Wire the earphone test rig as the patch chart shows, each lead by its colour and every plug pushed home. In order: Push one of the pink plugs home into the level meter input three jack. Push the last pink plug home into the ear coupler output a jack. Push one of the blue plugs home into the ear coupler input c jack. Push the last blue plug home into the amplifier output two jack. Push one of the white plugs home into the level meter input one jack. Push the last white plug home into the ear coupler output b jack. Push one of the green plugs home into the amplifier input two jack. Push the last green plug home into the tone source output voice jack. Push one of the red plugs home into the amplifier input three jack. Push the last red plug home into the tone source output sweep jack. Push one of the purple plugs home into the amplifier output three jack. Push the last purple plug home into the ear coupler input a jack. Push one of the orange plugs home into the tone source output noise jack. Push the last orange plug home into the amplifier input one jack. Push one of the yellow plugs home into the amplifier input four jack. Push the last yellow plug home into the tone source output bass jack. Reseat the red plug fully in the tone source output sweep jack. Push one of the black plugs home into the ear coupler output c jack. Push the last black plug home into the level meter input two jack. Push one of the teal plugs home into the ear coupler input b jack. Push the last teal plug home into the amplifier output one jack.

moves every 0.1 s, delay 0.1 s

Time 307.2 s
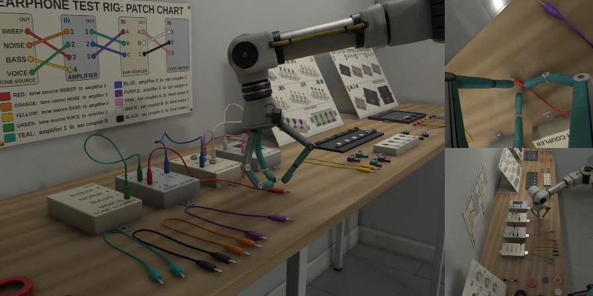C514 R528581468522597494406523524022t500483667i515509667m485509667e595490436

R501509497
R500505498
Re498499500
hold
R500503499t500500502
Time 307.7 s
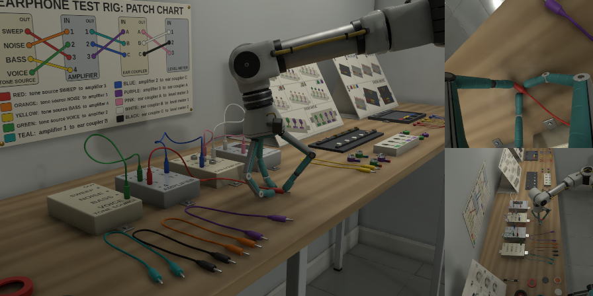C514 R528584467522597494406523525023t500482666i515509667m485509667e595491436

hold
hold
Rt500499502i499500501m501500501
Rt500499501i496498501m504498501
Ri496498500m504498500
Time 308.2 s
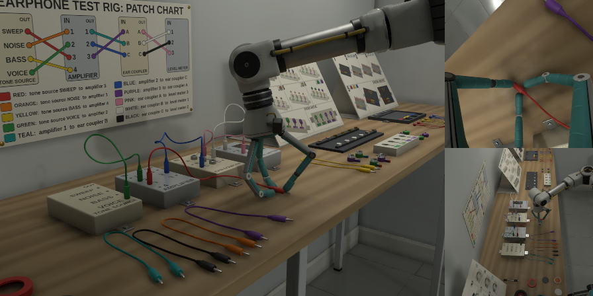C514 R528584467522597494406522525023t500481667i515509667m485509667e595491436

Ri496498500m504497500
Ri496498500m504498500
Ri496498500m504498500
Rt500501500i499500500m501500500
Rt500505498i497498498m504498498
